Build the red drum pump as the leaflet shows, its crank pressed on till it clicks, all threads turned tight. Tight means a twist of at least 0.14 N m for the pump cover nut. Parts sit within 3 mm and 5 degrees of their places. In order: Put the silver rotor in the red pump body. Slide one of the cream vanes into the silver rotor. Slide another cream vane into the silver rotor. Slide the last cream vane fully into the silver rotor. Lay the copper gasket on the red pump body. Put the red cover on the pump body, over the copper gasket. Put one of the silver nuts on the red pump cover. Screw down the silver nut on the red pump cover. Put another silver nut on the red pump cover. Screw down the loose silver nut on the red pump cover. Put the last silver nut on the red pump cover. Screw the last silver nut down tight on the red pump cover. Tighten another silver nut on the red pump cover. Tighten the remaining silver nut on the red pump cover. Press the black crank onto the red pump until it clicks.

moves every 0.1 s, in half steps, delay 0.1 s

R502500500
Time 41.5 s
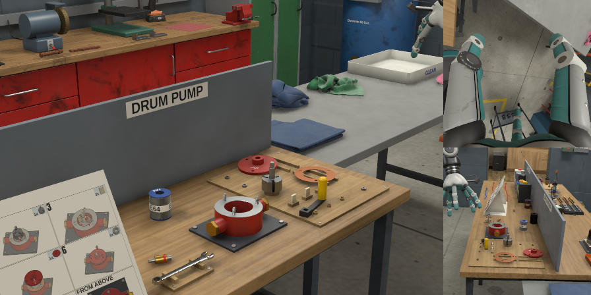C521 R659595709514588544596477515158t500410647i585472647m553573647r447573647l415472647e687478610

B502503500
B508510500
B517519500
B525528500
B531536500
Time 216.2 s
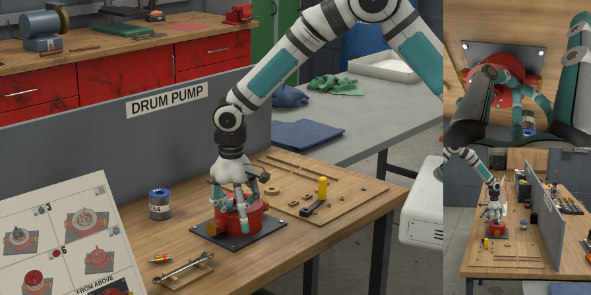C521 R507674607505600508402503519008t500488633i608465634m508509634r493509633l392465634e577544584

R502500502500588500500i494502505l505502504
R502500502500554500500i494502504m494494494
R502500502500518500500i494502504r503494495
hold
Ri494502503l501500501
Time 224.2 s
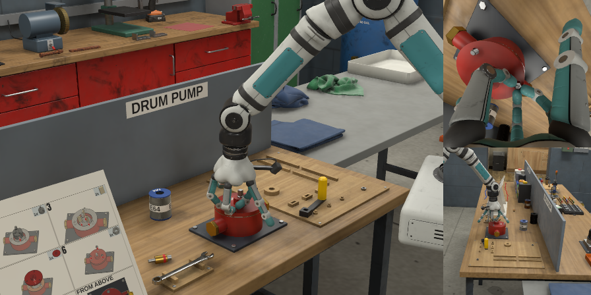C521 R506675607497600508420502441013t500485633i605466636m509511633r491512633l392465633e580542584

Rt500500499i504499497
R502498502i504499496l498499499
Rt500503499m499499500r501499500l498499499
R502498502500502500500t500505500m497496500r503496500
R502498502500510500500
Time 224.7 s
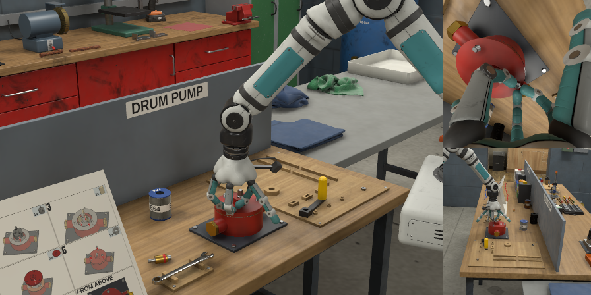C521 R506675607497600508421503438011t500487632i612464630m508511633r492511632l387463629e580542584

R502498500500542500500t500499500m498498500r503496500
R502500500500576500500t500501499r500499500
R502502500500592500500t500504497i499500501m497497497r501498498l501500500
R502500502500596500500t500508495i495501504m496496496r503496496l503501503
R502500502500594500500t500509494i494502505m496495495r504495495l506502505
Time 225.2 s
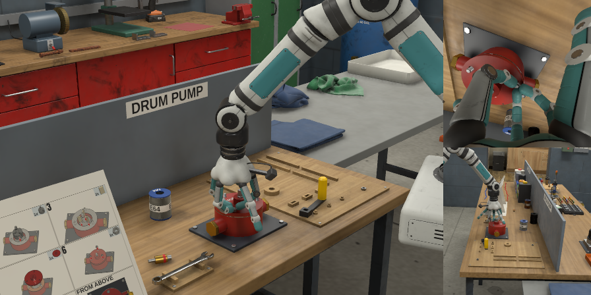C521 R506674607502600509400503492008t500487633i612464630m507509633r493509633l390464631e578543584

R502500502500594500500i494502505l506502505
R500500502500594502500i494502505l506502505
R500500502500588502500i494502505l506502505
R500500500500554500500i494502504
R500500500500518500500i494502504
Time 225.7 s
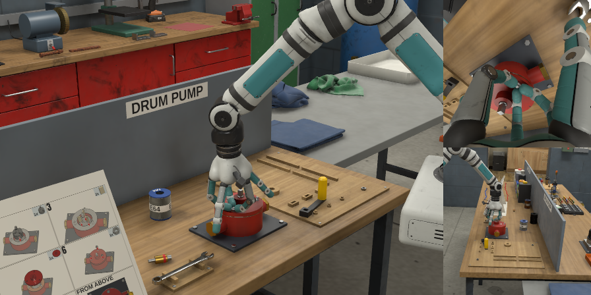C521 R507674607508600504428502569008t500488633i603466637m507509633r493509633l398467639e576545585

Ri494502504
Ri493502504r504494495
Rt500506495i496501502m497496496r503495496
Rt500502499i501500499m499499499r501498499
R502500500500490500500t500499500i505499497m500501500r500501500
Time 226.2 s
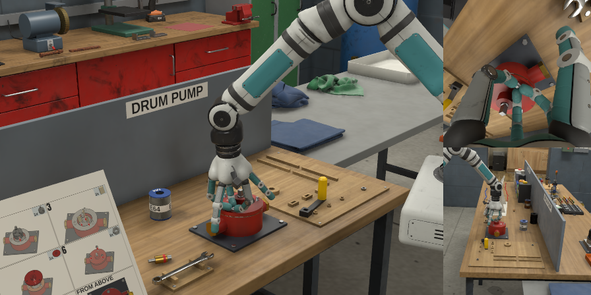C521 R507674607508600504430503572008t500487633i595469642m507510633r493509633l400467640e576545585

R502500500500456500500m501501500
R502500500498422502500t500498500m501501500r499502500
R502498500498408502500m501501500
R504498502500406500500t500498500m501502500r499502500
R504498502502406500500t500499500i503499498l497499498
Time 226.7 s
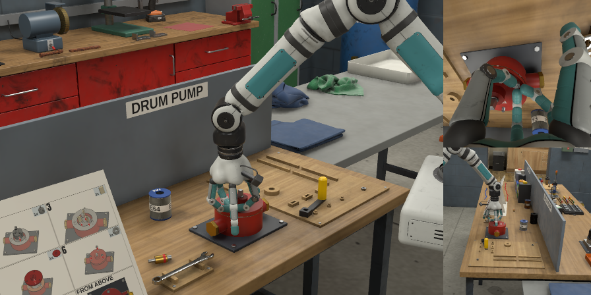C521 R506675607504600507402502521012t500486633i600468639m508511633r492511633l400467640e577544584

R504498500500404500500i508497494l493498495
R504498500500404500500i509497493l494498495
R502498502500412500500t500501499i508497494m500500499r500500499l495499496
R502498502500446500500i506498495l496499497
Ri504498496l495498496
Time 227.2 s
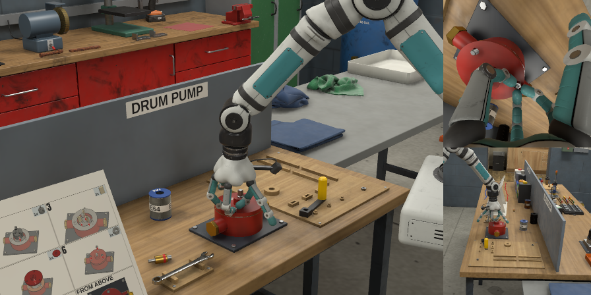C521 R506675607497600508420503440014t500485633i609465632m509512633r491512633l396466637e580542584

Ri503499498
Rl496499496
Rt500502500i501500499m499499500r501499500l495498495
R502498502500502500500t500505500m497496500r503496500
R502498500500510500500
R502498500500542500500t500505500m497496500r503496500l496499496
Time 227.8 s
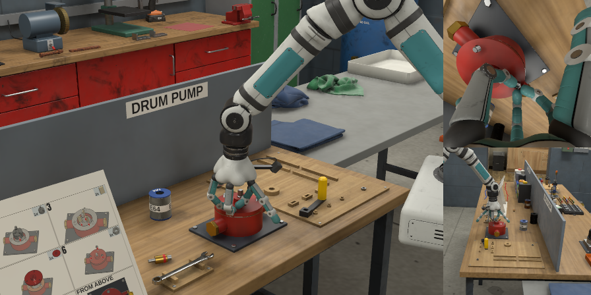C521 R506675607497600508421503439011t500487633i612464630m508511632r492511633l391464633e580542584

R502500500500578500500t500501499m499499499r500499499
R502500500500592500500t500504496i499500501m498497497r502498497l498500498
R502502500500594500500t500507494i497501503m496495495r503496495l501500500
R502500502500594502500t500508494i495502505m496494495r504495495l503501503
R502500502500594502500i494502505l505501504
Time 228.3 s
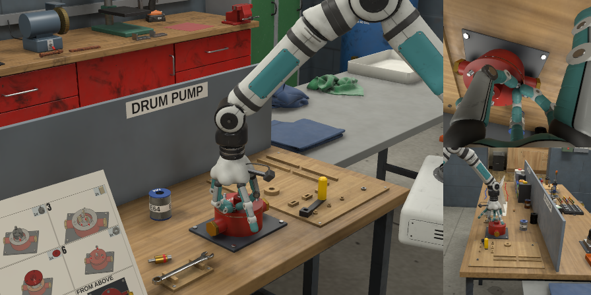C521 R506675607503600509400503501008t500488633i612464630m507510633r493509633l392465634e578543584

R500500502498594500500i494502505m496494495l504501503
R500500502498588500500i494502505l504502503
R502498500500554500500t500508494i494502504l503501502
R502498500500518500500i494502504l504501502
Ri494502504l504501503
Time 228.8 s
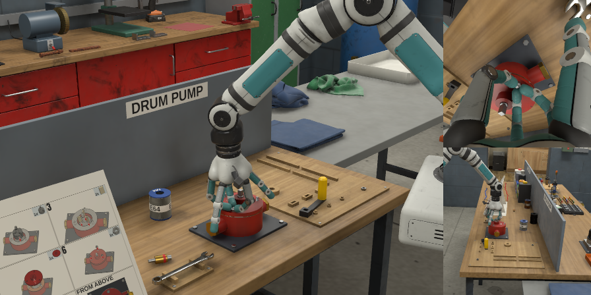C521 R507675607508600504429503571008t500488633i603467637m507510633r493510633l399467639e576545585

R502500500500500502500i493502504l505502503
hold
Ri493502504l501501500
Rt500506496i496501502m497495496r503496497l499500500
R500498500500498500500t500502499i501500500m499498499r501499499
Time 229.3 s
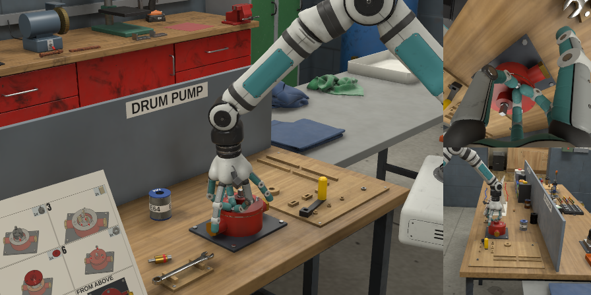C521 R507675607508600504430503571008t500488633i594469642m507510633r493510633l405469642e576545585

R500500500500490500500t500499500i504499498m500501500r500501500
R502500500500458500500m501501500r500501500
R502500500500424500500t500499500r499501500l500499500
R504498500500408500500t500498500m501502500r499502500l499499499
R504498502500404502500t500498500r499502500
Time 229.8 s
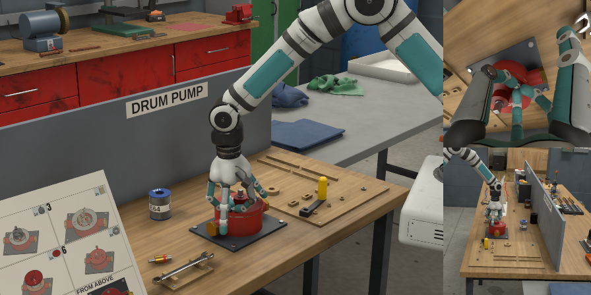C521 R506675607506600506412503547010t500487633i596469642m508511633r492510633l403469642e576545584

R504498502500406500500t500498500l498500499
R504498500500406500500t500499500i506498496l492498495
R502498500500406500500i510496493l493498495
R502498502500412500500i512496491l489496491
R504498502500446500500t500501499i510497492m500500499l492497493
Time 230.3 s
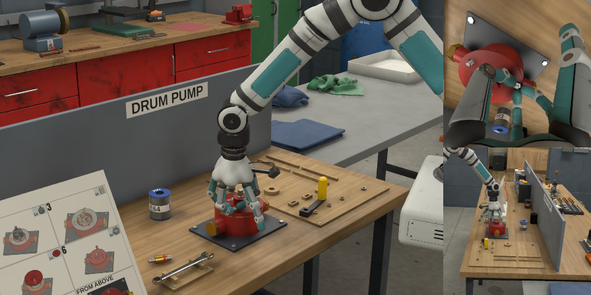C521 R506675607499600509409503459014t500485633i601467639m509512633r491512633l400468640e579542583

R504498500500482500500i508498494r500500499
R502498500
hold
Rt500502500i501499499m499499500r501498500l490497492
R502498502500502500500t500505500m498496500r503496500
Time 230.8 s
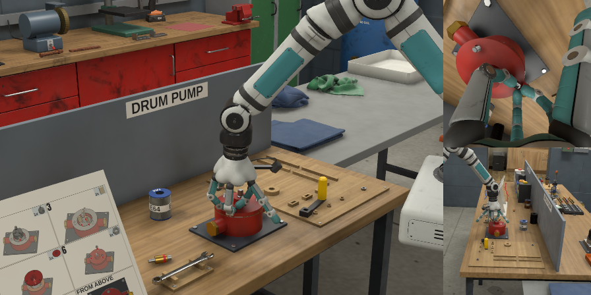C521 R506675607497600508422503438013t500485633i612464630m509512632r491512632l397466637e580542584

R502498502500510500500
R502498502500544500500t500503500m497496500r503496500
R500498500500578502500t500501499m499499499r500499499
R500500500500592500500t500504497i499501501m497498497r502497497l499500499
R502500502500594500500t500507494i496502504m496496495r503496495l502501502
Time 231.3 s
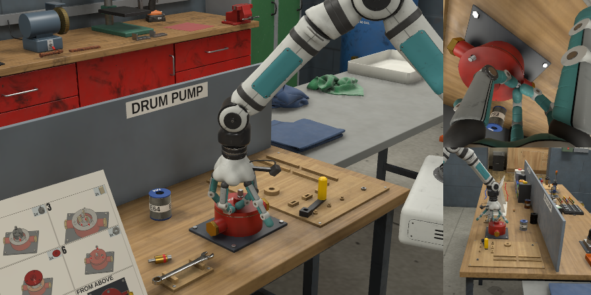C521 R506674607500600509406503466008t500488634i613463629m508509634r493510634l389464631e579542583

R502500502500594500500t500508494i493502506m496495495r504495495l506502505
R502500502500594502500l507502506
R502498502500594502500i494502505l507502505
R502498502500588500500i494502505l506502504
R502498500500554500500i494502505l505501503
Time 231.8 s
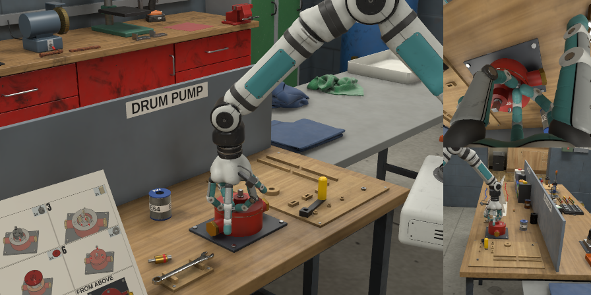C521 R507675607506600506415502553008t500488633i606465635m508510633r493510633l396466637e577544584

Ri494502504l506502504
Ri497501502l507502504
hold
Rt500506496i499500501m497496497r503496497l502501501
Rt500502499i499500500m499499499r501498499l498499499
